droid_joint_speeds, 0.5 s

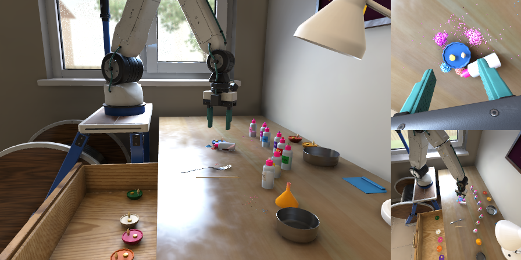R joints 35 22 129 0 30 -89, 598 -289 829, 0 0 -100, 81 -59 0, 60. Camera 393 -1225 1046, 12 96 -24, 99 -12 1

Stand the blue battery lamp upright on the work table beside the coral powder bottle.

[0.00, -0.28, 0.05, 0.00, 0.24, 0.00, 0.46]
